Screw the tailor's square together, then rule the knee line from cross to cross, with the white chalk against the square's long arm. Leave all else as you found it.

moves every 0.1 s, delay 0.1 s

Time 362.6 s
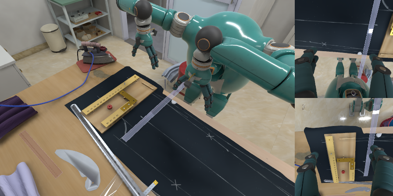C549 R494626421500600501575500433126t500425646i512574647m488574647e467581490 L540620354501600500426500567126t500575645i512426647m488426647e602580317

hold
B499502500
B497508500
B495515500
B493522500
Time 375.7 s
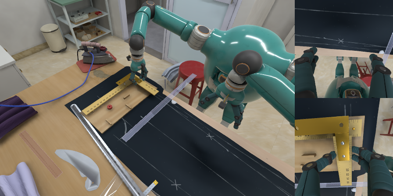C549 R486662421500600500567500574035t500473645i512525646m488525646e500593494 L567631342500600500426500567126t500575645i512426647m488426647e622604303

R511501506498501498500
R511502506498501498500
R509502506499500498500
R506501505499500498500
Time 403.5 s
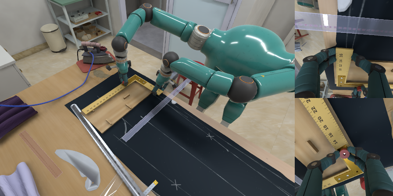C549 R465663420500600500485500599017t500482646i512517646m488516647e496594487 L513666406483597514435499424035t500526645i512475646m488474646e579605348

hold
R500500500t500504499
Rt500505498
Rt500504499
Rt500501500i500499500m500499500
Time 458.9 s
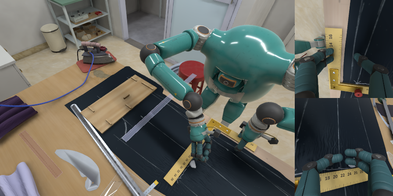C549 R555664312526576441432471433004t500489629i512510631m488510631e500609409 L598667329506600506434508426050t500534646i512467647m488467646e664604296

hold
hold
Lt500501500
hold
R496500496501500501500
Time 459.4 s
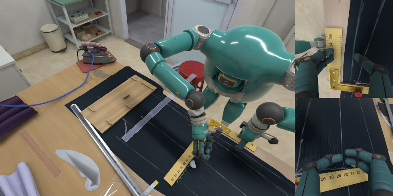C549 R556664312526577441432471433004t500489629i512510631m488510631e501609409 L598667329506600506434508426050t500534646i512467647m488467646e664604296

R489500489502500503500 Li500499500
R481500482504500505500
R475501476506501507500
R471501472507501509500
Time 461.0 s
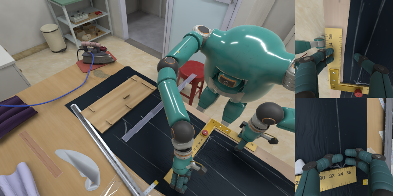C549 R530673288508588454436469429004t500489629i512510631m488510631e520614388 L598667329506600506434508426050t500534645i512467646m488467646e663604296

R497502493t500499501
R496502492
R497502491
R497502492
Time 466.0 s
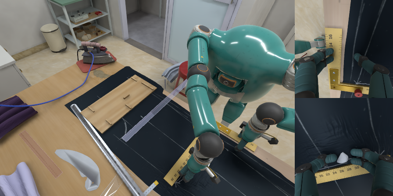C549 R542674301500600500417500445030t500476630i512523630m488523630e550613375 L598667329506600506434509426050t500534645i512467647m488467646e663604296

hold
Rt500500499 Lm500500499
hold
R500502500 Li500499500
Ri500501500
hold
Rt500500501i500501501m500501501 Lm500500501
R500502500
hold
Rt500504500i500497501m500497501
Rt500512500i500489500m500489500 Li500499500
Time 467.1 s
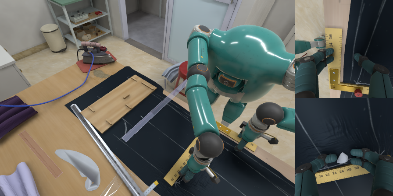C549 R542674301500600500417500445030t500476629i512523630m488523630e549613375 L598667329506600506434509426050t500534645i512467647m488467647e663604296

Rt500502499i500499500m500499500
Rt500503498i500498499m500498499
Rt500503498i500498499m500498499
Li500500499
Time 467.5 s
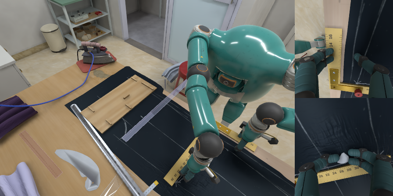C549 R542674301500600500416500445019t500482628i512518629m488518629e549613375 L598667329506600506434509426050t500534645i512467647m488467647e663604296

Ri500497499m500497499
Rt500503499i500497499m500496499
Li500500501m500500499
Rt500501500i500500501m500498500 Li500500501
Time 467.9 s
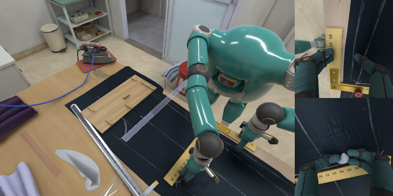C549 R542674301500600500416500445014t500484628i512514629m488517629e549613375 L598667329506600507434509426050t500534645i512467646m488467647e664604296

Ri500500501
Rm500497500
R501500499t500502500 Lm500500501
R501497499
R500494500
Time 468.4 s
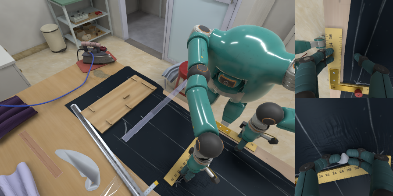C549 R542674301500600500416500445014t500484629i512514629m488516630e551613375 L598667329506600506434509426050t500534645i512467647m488467646e663604296

R499492500t500503499i500499500m500496499
R499491500i500498500
R501492500t500504498m500495498 Li500501500
R500494500i500498499
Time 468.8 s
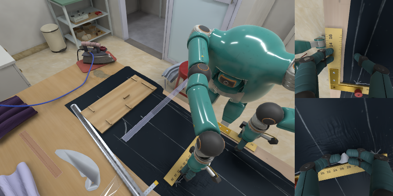C549 R542670301500600500416500445013t500485629i512513629m488516631e550611375 L598667329506600506434509426050t500534645i512467647m488467647e663604296

Rt500505498i500498499m500494498
Ri500498499
hold
R500500500m500492497
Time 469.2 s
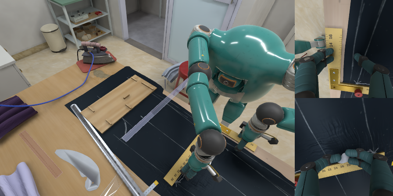C549 R542669301500600500416500445011t500486629i512511629m488517631e550611375 L598667329506600507434509426050t500534645i512467647m488467647e663604296

Rt500506497i500498500m500491496
R499499498498499500500t500507496i500497499m500490495
R499498499494498499500t500508496i500496499m500489495e460489511
R499498501490496497500m500488494
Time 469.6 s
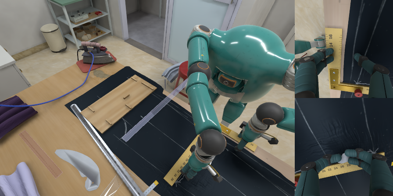C549 R542669300500600498417499444009t500487629i512509629m488517632e543609377 L598667329506600507434509426050t500534645i512467647m488467647e663604296

R499498503488494496500t500509495i500496498
R500497502485493496500m500487493
R499497502483493496500
R498498502482493495500 Lm500501500
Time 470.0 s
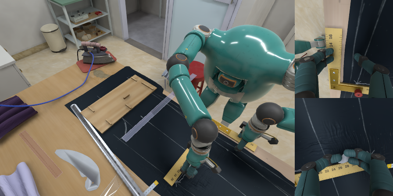C549 R542668301506598479422491438008t500487629i512508629m488517632e521606388 L598667329506600507434509426050t500534645i512467647m488467647e664604296

R498500502481492495500
R498501502481492496500
R498501502481492495500
R499501502484492496500
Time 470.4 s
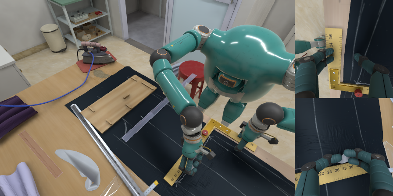C549 R541668301516587454429478434008t500487629i512508629m488517632e507611401 L598667329506600507434509426050t500534645i512467647m488467647e664604296

R499501502489495497500
R499500500494497498500
R499500500
Li500501499
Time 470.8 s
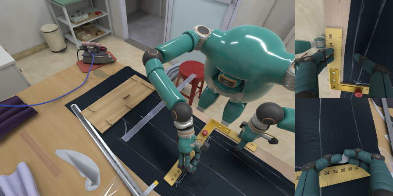C549 R541668302523579443432471432008t500487629i512508629m488517632e503614405 L598667329506600507434509426050t500534645i512467647m488467647e664604296

R500500500500500500500
R500501500
Li500499500
Li500499501
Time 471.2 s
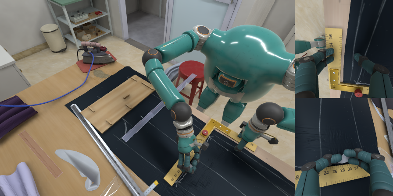C549 R541668302523579443432471432008t500487629i512508629m488517632e503614405 L598667329506600507434509426049t500534645i512468646m488467647e664604296

R502502501
R502504503 Lm500500499
R502506504500501500500
R502505504
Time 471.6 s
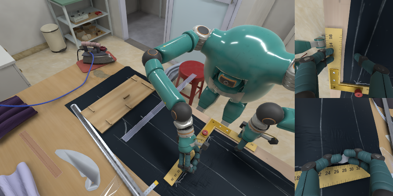C549 R542669303523579443432471433008t500487629i512508629m488517632e502615406 L598667329506600507434509426050t500534645i512467647m488467646e664604296

R501505502t500508496i500499499m500487492 Lm500500501
R500504501 Lm500500501
R500503500
R500502500
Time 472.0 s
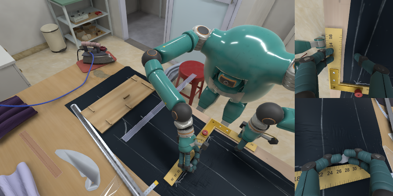C549 R542671304523579443432471433008t500487629i512508629m488517632e502615406 L598667329506600506434509426050t500534645i512467647m488467647e663604296

Rm500486492e500497500
Rt500507496
Rt500507497m500486492
hold
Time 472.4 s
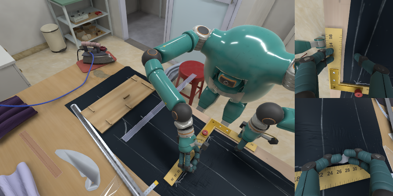C549 R542671304523579443432471433008t500487629i512508629m488517632e502615406 L598667329506600506434509426050t500534645i512467647m488467647e663604296

hold
Rt500505498i500500499m500488493
R499502500t500502499i500502501m500490494
Rt500500501i500504501m500492496
hold
Rt500501500i500501500
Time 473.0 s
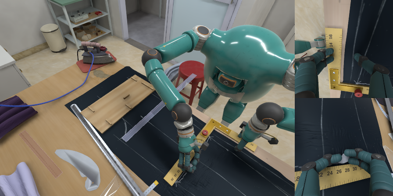C549 R542671303523579443432471433010t500487629i512510629m488517631e502615406 L598667329506600506434509426050t500534645i512467647m488467647e663604296

hold
R499502500
R498502498
R496502496
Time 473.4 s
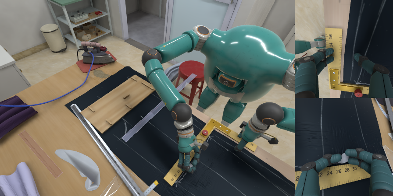C549 R542671303523579443432471433010t500486629i512511629m488516631e502615406 L598667329506600506434509426050t500534645i512467647m488467647e663604296

R494501495
R493501493
R493502492
R493502492
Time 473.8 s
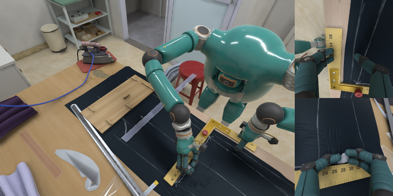C549 R540671301523579443432471433010t500486629i512511629m488516631e503616405 L598667329506600506434509426050t500534645i512467647m488467647e663604296

R493501493
R495501494
hold
hold
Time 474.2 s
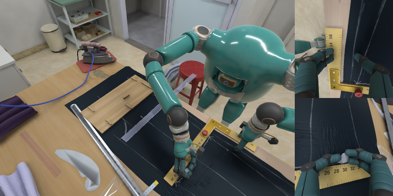C549 R537671299523579443432471433010t500486629i512511629m488516631e504616404 L598667329506600506434509426050t500534645i512467647m488467647e663604296

hold
R500499499
R500496499 Lm500499500
R502489500
R504482503t500503499
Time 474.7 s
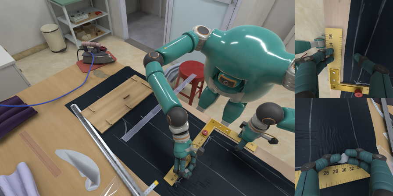C549 R537670299523579443432471433011t500485630i512511629m488516631e504615404 L598667329506600507434509426050t500534645i512467647m488467647e663604296

R505479514501498501500m500493496 L500499500
R504482527504495503500t500504498e490481514 L500496500
R501488544507492506500t500505497i500499499m500492496e485478524 L500491500
R499495558510490508500e483479530 L501486499m500501500
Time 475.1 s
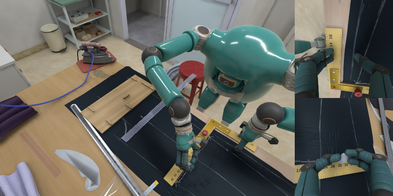C549 R539662307523582447436471429011t500485630i512511629m488516631e500608410 L598666329506600506434509426050t500534645i512467647m488467647e664603297

R497499562511489509500t500506497i500498499 L502480498
R497501562512489508500m500491495 L504475496
R498501561512489508500t500507496i500498499 L507469493
R498500560511488508500m500490495 L509464492
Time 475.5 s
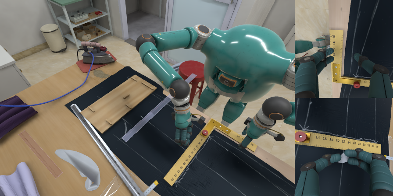C549 R538662334519591464451477416010t500485630i512509628m488516631e493601424 L600657328506600506434508426050t500534645i512467647m488467647e667599298

R498501560512488508500 L509465492
R498501560512489508500t500508495i500498499m500489494e495486526 L507470493
R498501561512489509500e496485527 L505478495e507489504
R497501560511489509500t500509495i500498499e497489526 L504486497
